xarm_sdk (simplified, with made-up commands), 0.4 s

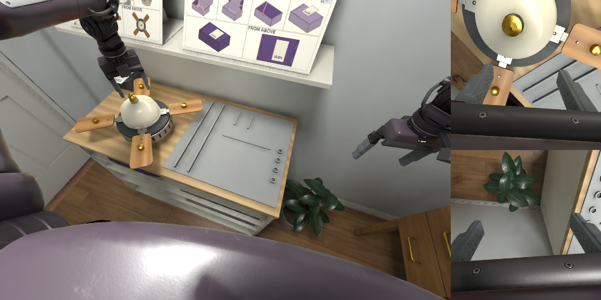R 434 -357 1092, 0 0 -100, 0 100 0, 110. L 579 427 1090, 0 0 -100, 63 -78 0, 80. Base. Head 10 57. Camera 125 14 1497, 53 10 -84, 18 -98 0
right.set_servo_cartesian([433.9, -356.9, 1092.1, -179.9, -0.1, -180.0])
right.set_gripper_position(850)
left.set_servo_cartesian([579.1, 427.5, 1090.2, -180.0, 0.2, 39.2])
left.set_gripper_position(621)
base.move(0.0, 0.0, 0.0)
head.move(10.3, 57.0)

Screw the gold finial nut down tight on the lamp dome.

right.set_servo_cartesian([433.8, -358.3, 1091.7, -179.9, -0.1, -180.0])
left.set_servo_cartesian([581.8, 355.1, 1130.2, -179.9, -0.2, 38.3])
base.move(-0.1, 0.1, 0.0)
